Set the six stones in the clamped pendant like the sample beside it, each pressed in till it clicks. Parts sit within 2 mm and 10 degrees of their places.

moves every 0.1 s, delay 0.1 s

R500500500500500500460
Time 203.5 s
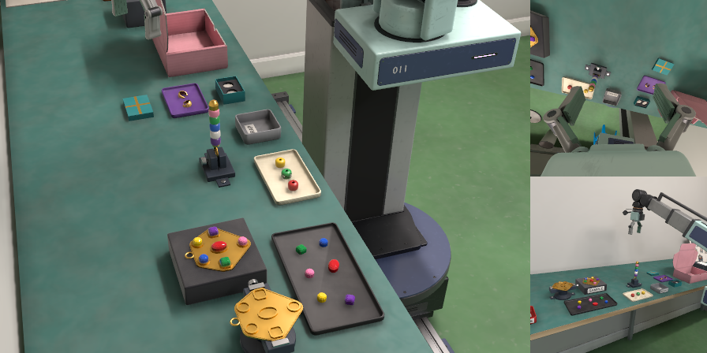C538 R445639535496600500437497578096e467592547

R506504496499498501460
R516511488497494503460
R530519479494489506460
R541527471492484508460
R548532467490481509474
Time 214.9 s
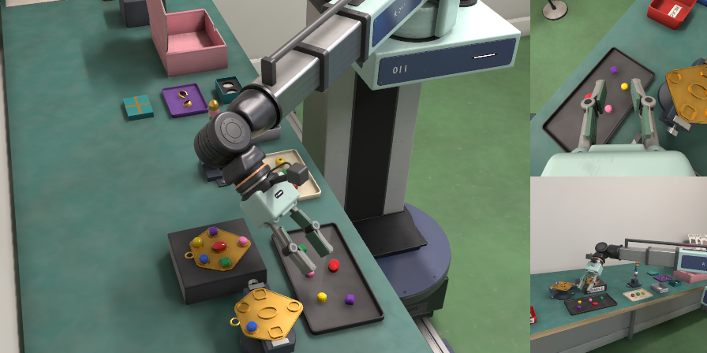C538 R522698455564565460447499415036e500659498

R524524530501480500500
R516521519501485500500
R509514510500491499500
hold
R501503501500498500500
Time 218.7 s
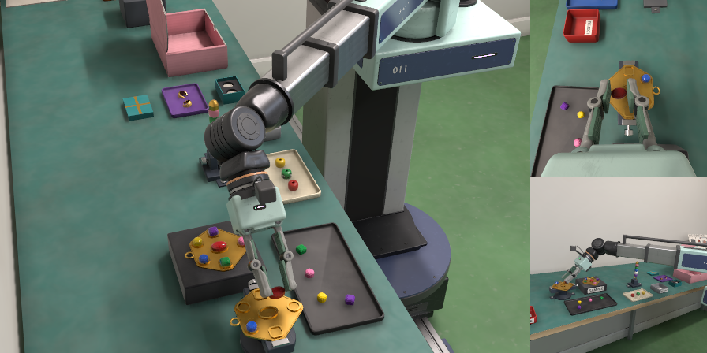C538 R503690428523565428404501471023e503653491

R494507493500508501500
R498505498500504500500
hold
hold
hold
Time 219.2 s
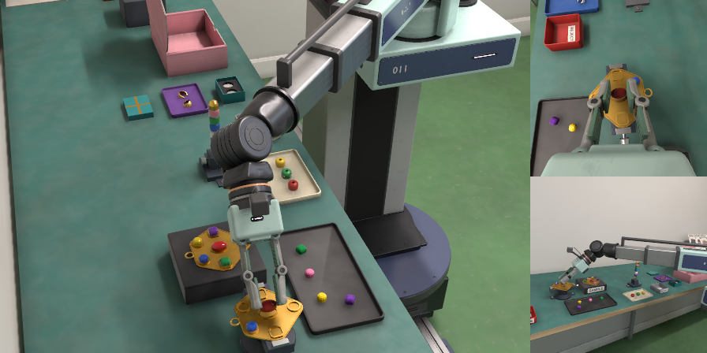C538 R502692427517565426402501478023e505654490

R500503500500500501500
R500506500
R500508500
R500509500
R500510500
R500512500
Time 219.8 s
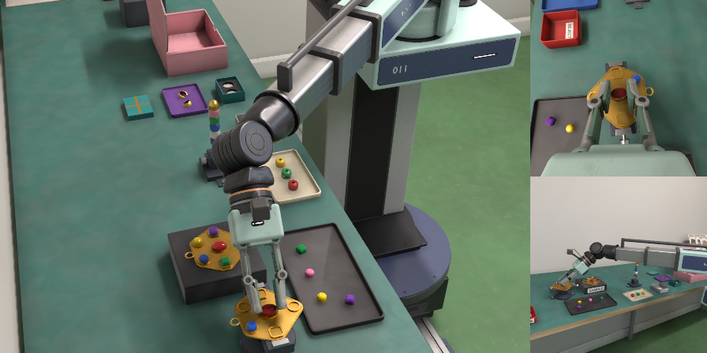C538 R502695427517565425402500478023e505657490

R500513500
R500514500
hold
R501511499
R501507499
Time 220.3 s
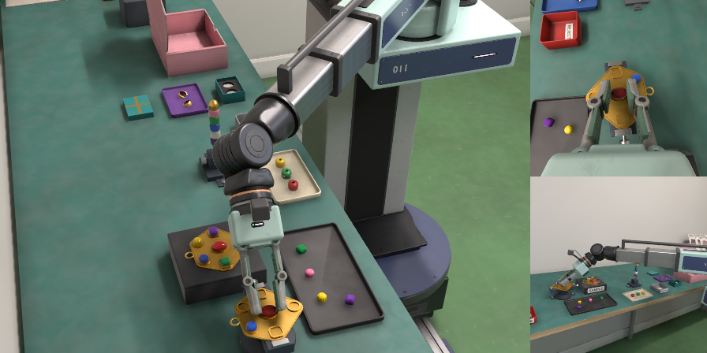C538 R502695427516563424402499478023e505658491

R501502500
R500499500
R500498500502500500500
hold
hold
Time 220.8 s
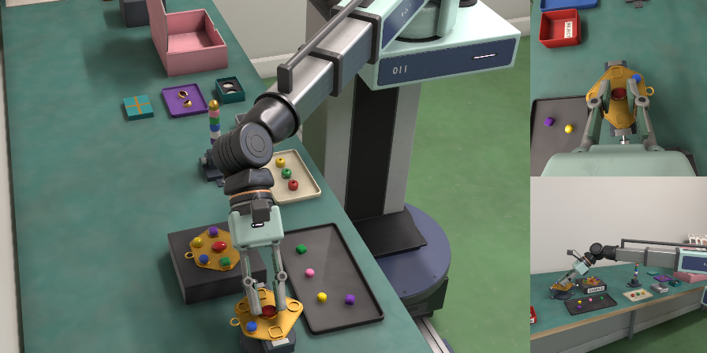C538 R502695427516565426402500478023e505657490

hold
R500498500500500500510
R500498500500500500509
hold
hold
R500499501500500500494
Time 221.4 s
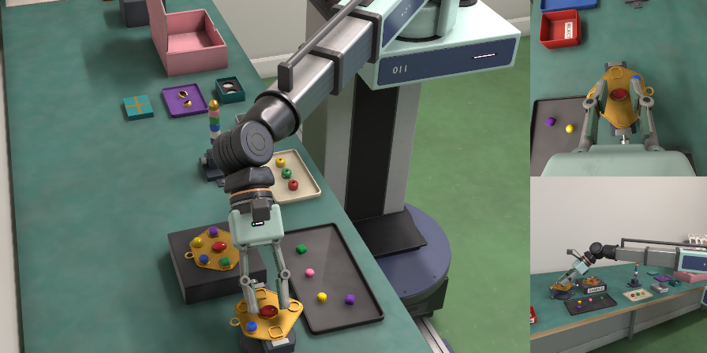C538 R502695426516565426402500479032e505656490

R501490506500504500500
R504482514500508500500
R513485530500514500500
R523497545500518500500
R530512554500520500500
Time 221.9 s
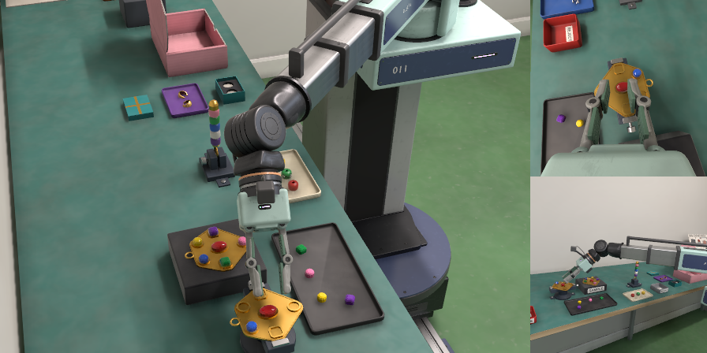C538 R505691435506565425400500492026e514652499

R532522557499520500500
R530531555499521500500
R528535550500520500500
R521531536500516500500
R514522521500510500500
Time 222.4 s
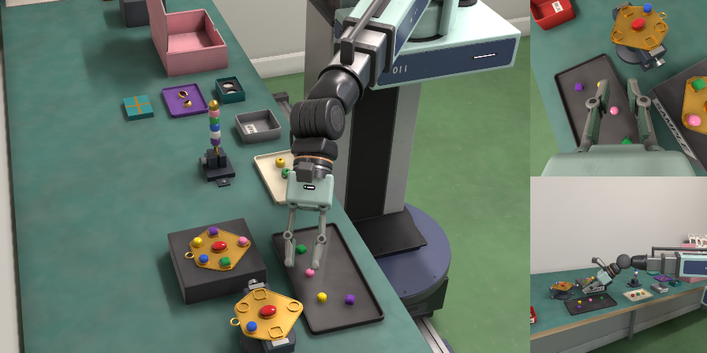C538 R517702457484565425402500521026e537662522

R507513509500505500500
hold
hold
hold
hold
R499506501
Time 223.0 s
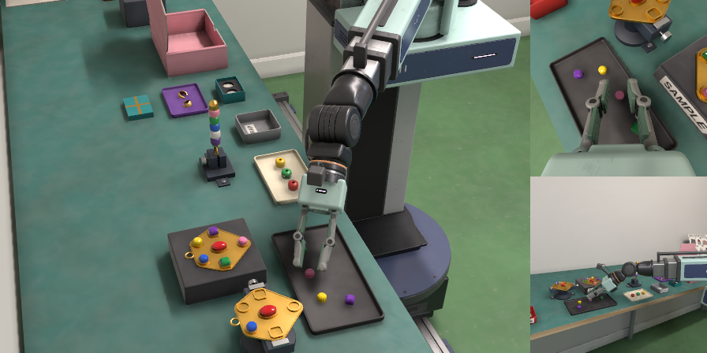C538 R519706459481565426403500525026e540665523

R499511501501501500500
R499511501
hold
hold
hold
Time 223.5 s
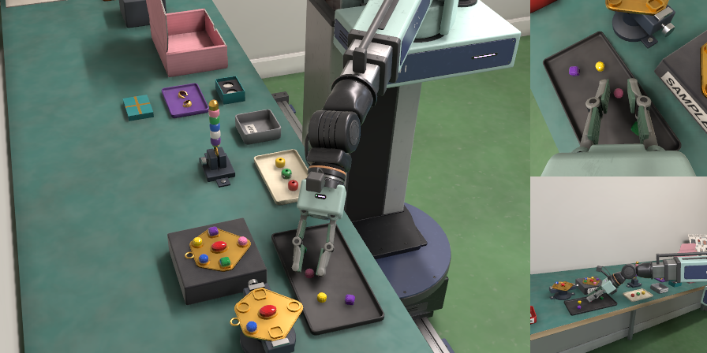C538 R519709459480565427403500526027e540667523

R500500500500500500473
hold
hold
hold
hold
hold
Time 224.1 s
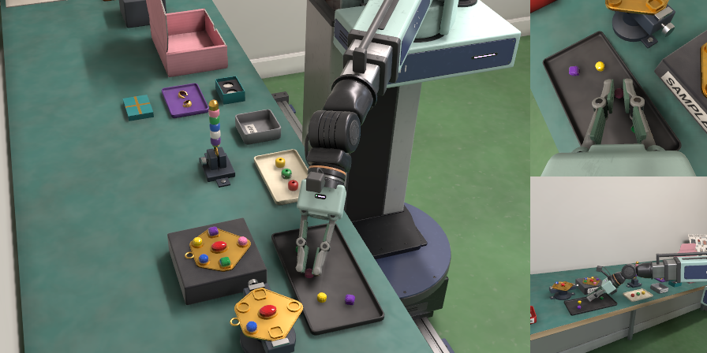C538 R519709459480565427403500526013e540667523

R499494498
R498484494
R496474484500499500500
R493467472500498500500
R490466461
R488469454499498500500
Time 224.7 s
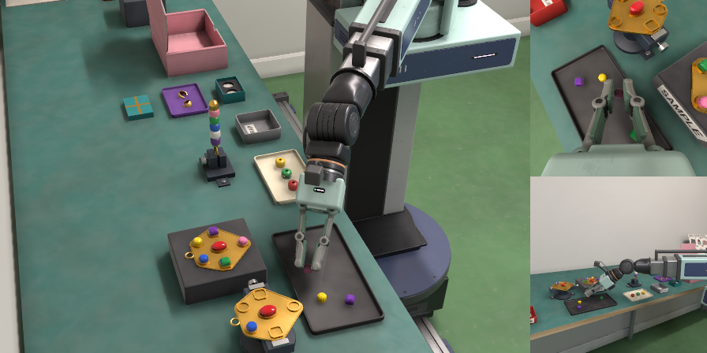C538 R517700453481565427403500525013e537659516

R487475450499498500500
R487481447499498500500
R488490453500498500500
R492499467
R496504483
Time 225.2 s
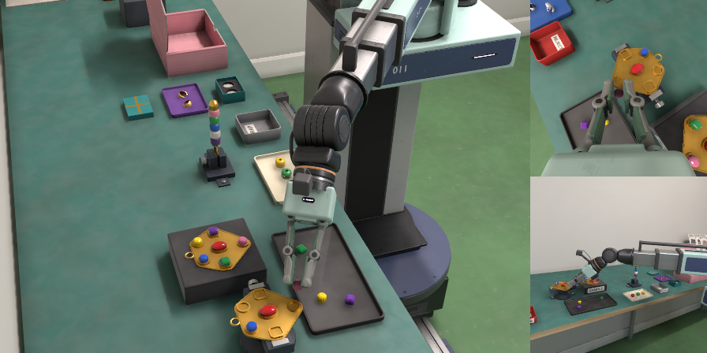C538 R512691433483565426402500522013e531653497

hold
R500501498
hold
hold
R500503500499500500500
R499506499
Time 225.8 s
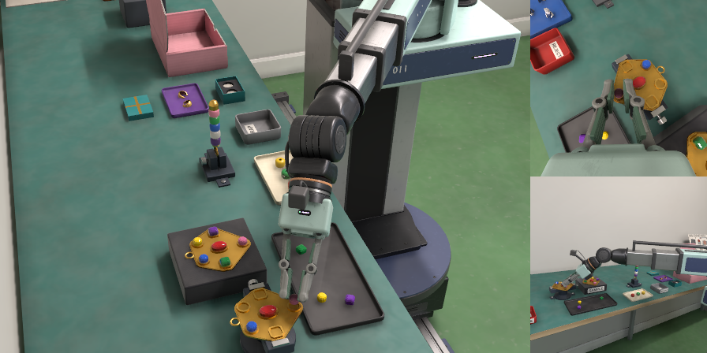C538 R511692430484565426402500522013e530654495

R499509499
R500509499
R500511500
R500511500
R500512500
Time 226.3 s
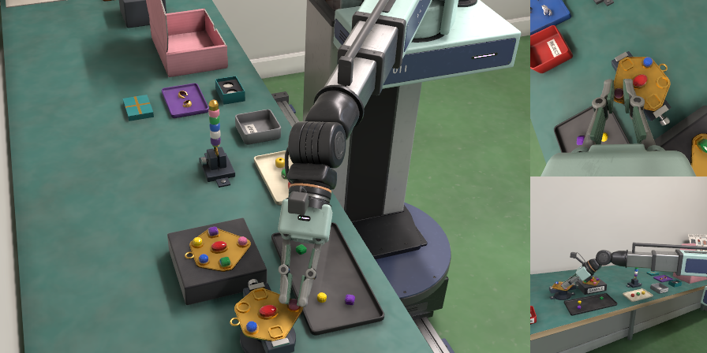C538 R511695430483564425402500522013e530657495

R500514499
R500513499
R499511499
R499507499
R499502499
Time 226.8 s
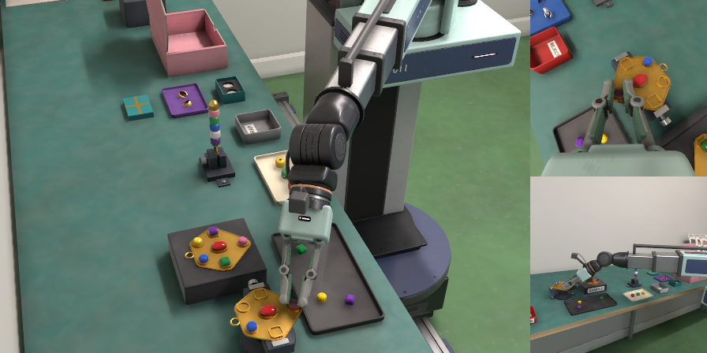C538 R511695430483563424402500522013e530658496

R500500499
R500498499
hold
hold
R499498500500500500510
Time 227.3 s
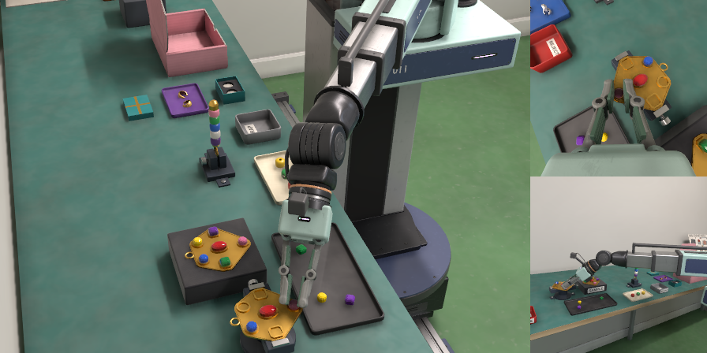C538 R511695430484565426402500522013e530657495

R499498500500500500508
hold
hold
R501499500
R503492504500499500500
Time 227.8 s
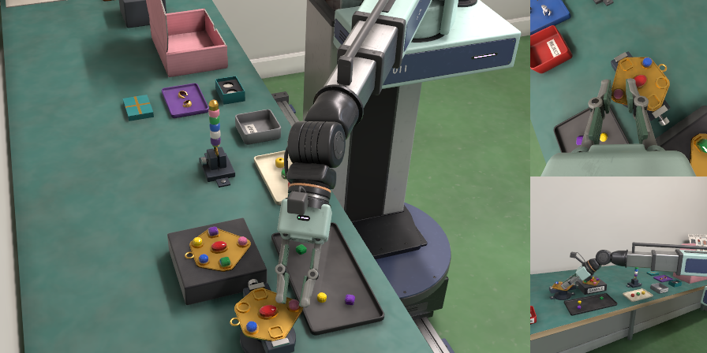C538 R511695430484565426402500522021e530656495

R508486508500499500505
R520489517500498500500
R533497523
R541510527500498500500
R543520527500498500500
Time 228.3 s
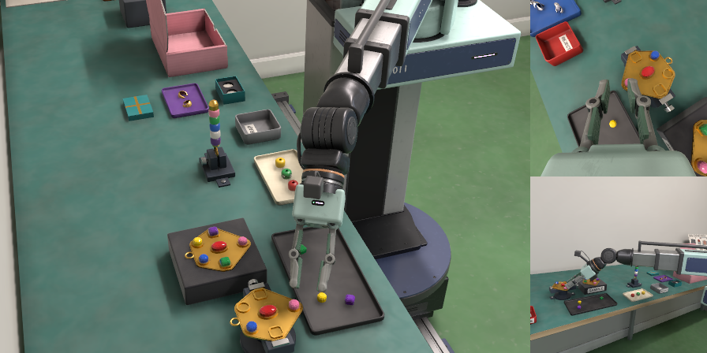C538 R521692437485565425402500520026e538654502

R540530524500498500500
R534535521500498500500
R524530514500498500500
R514522508
R506512503
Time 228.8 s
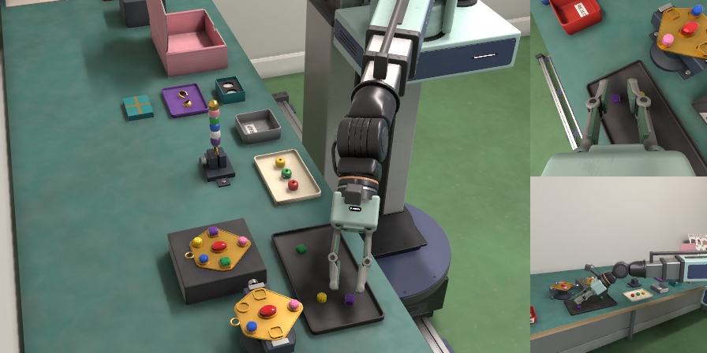C538 R533704444487565425401500517026e548664511

R502506500
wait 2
R500500500
hold
R500502500
R500508500500499500500
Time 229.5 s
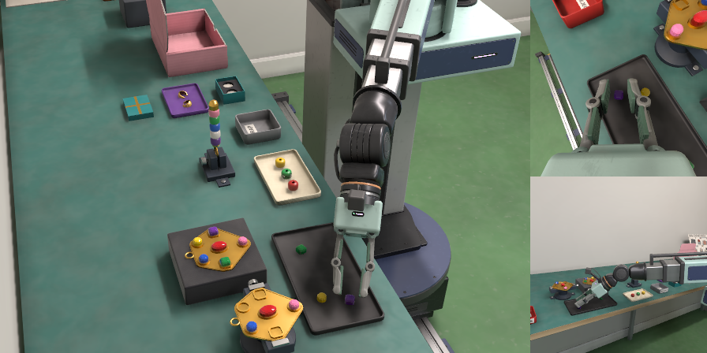C538 R534706444487565425401500517026e549665511

R500510500
R500508500
hold
hold
R500500500499500500473
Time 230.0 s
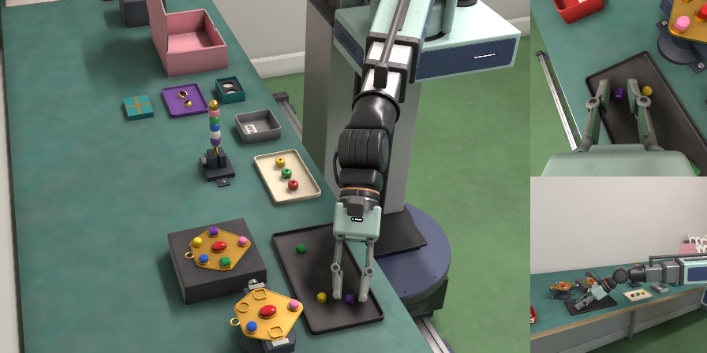C538 R534709444488565425401500516026e548667511

hold
hold
hold
hold
hold
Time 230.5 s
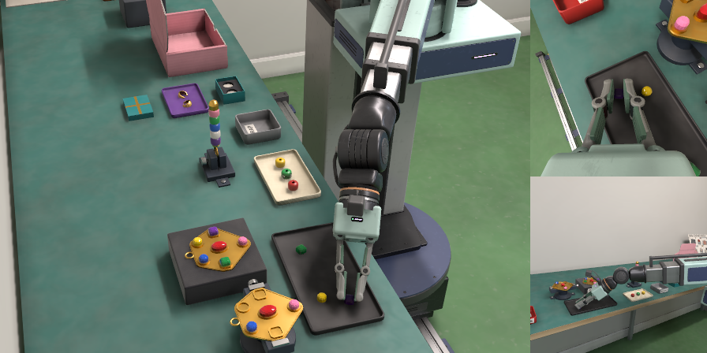C538 R534709444488564424401500516014e548668511

R500498500500499500500
R496487499500495500500
R489475497501490500500
R474465494501485500500
R460462490500480500500
R448465487500477500500
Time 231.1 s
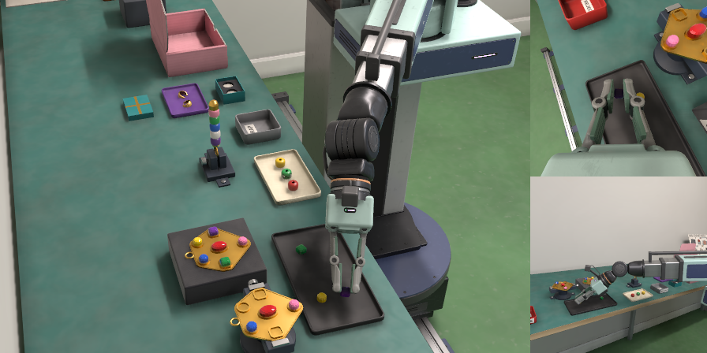C538 R529700443497565424400500504014e537659509

R441471485499476500500
R437480484499476500500
R438489484499477500500
R451498488500482500500
R469505493500488500500
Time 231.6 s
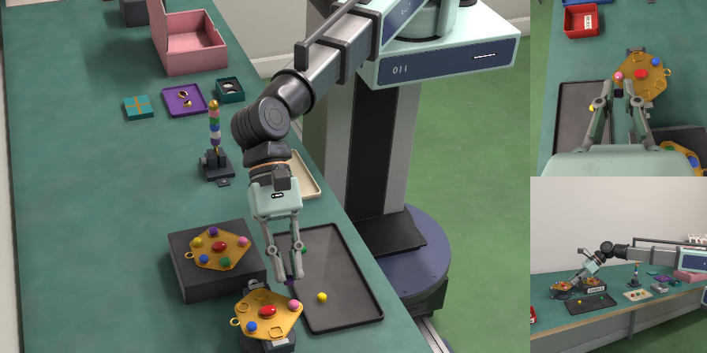C538 R504691437523564427404500470014e502653499

R486506497500494500500
hold
hold
hold
R500504500
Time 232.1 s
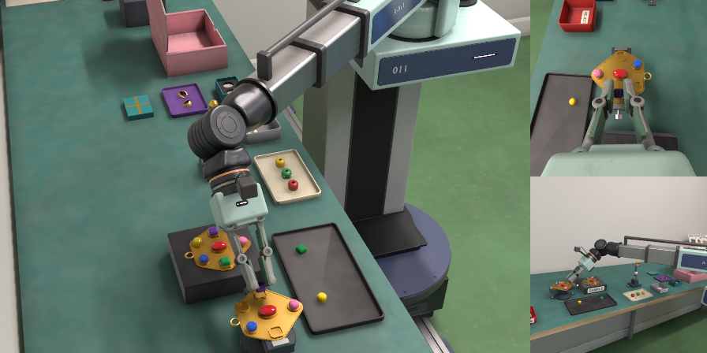C538 R499692436528564429407500463014e497654497

R500507500
R500509500
R500509500
R500510500
R500511500
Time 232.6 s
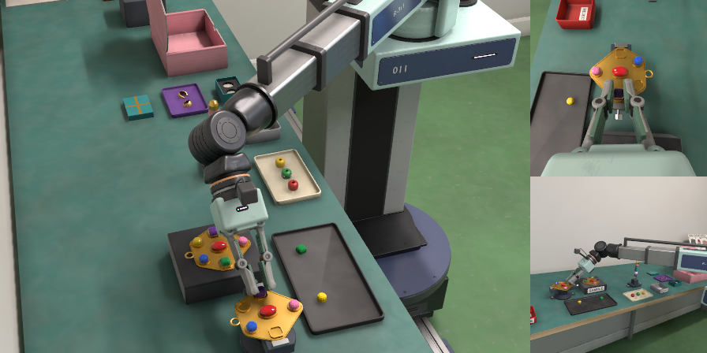C538 R499695436528564429407500463014e497657497

R500513500
R500514500501500501500
hold
R500511500
R500507500
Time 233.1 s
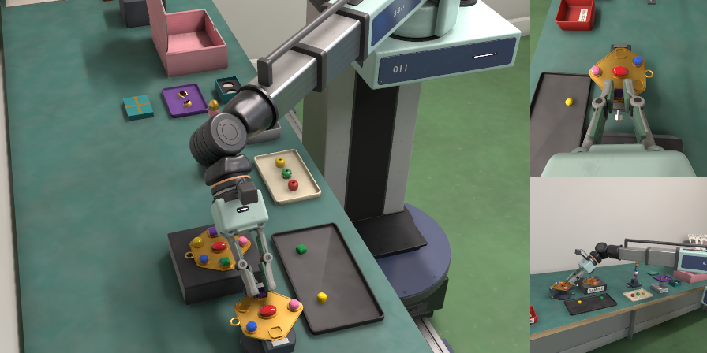C538 R499695436528562427407499464014e497658497

R500503500
R500500500
R500499500
hold
hold
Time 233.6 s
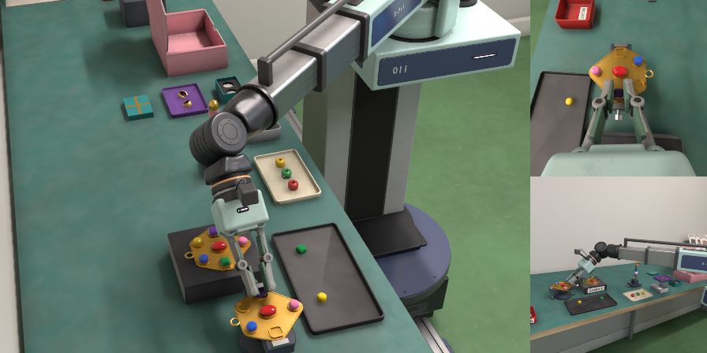C538 R499695436528564429407500463014e497657497

R500499500501500500510
R500499500501500500508
hold
R500500500500500500500
R500499501
R499492507501498500500
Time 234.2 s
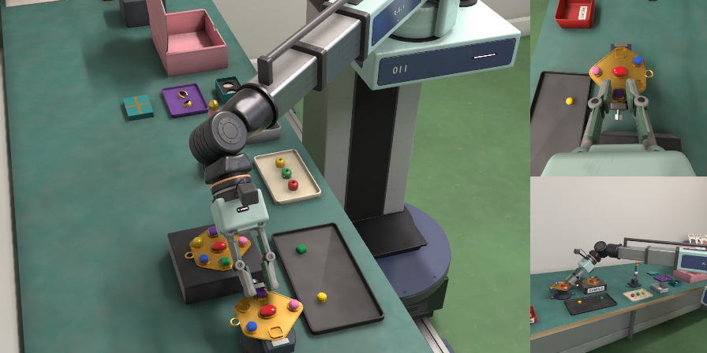C538 R499695436528565429407500463022e497657497

R499487515502496501505
R503489523503494501500
R510496529503494501500
R515502532503494501500
R517505533503494501500
